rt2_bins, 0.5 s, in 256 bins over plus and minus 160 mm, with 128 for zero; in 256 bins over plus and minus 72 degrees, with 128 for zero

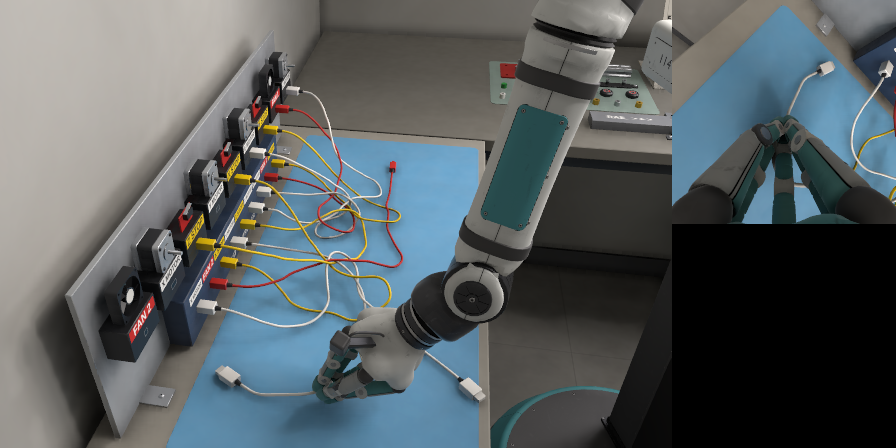R 663 174 37, 64 -15 -75, -45 -87 -21, 0, tips 0 -8 150, 9 -4 151, 5 6 151, -5 7 151, -9 -4 151. Camera 723 708 688, -10 -80 -59, -99 14 -1

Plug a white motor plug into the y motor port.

0 104 130 125 126 122 131 176 128 131 125 123 130 123 125 124 123 131 124 123 132 129 123
